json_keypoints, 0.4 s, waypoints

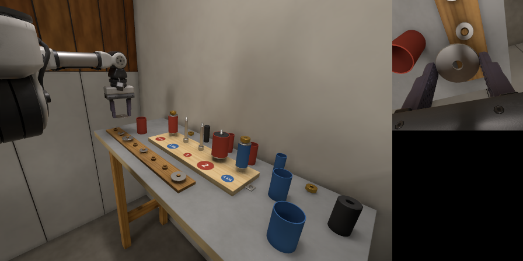R 718 269 101, 1 1 -100, -89 46 0, 54. Base. Camera 137 -335 327, 86 36 -35, 40 -92 4
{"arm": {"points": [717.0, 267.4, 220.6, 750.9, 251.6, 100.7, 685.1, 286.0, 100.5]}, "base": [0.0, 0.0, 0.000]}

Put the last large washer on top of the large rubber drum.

{"arm": {"points": [704.8, 121.7, 251.5, 735.6, 106.7, 131.6, 675.4, 138.2, 131.4]}}
